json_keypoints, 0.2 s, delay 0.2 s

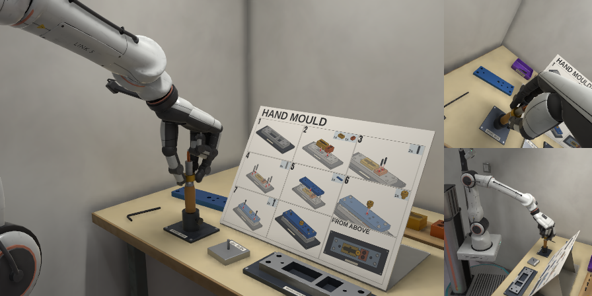R 557 -57 138, 1 1 -100, 93 -36 0, 17, tips 22 46 176, 35 83 178, 8 86 178, -15 60 80, -31 59 73. Base. Camera -320 -501 466, 89 37 -26, 37 -93 -2
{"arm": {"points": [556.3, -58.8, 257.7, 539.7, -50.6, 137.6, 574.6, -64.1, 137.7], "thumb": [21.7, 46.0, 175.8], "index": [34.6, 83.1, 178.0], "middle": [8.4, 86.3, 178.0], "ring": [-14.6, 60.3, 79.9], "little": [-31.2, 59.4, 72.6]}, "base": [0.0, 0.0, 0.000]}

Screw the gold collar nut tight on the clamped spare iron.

{"arm": {"points": [556.2, -59.0, 258.1, 548.8, -50.2, 138.1, 563.8, -67.1, 138.1], "thumb": [22.8, 57.5, 172.4], "index": [32.2, 75.3, 175.3], "middle": [8.1, 77.3, 174.4], "ring": [-14.9, 60.7, 79.5], "little": [-30.3, 59.0, 73.3]}, "base": [-0.2, 0.0, 0.000]}
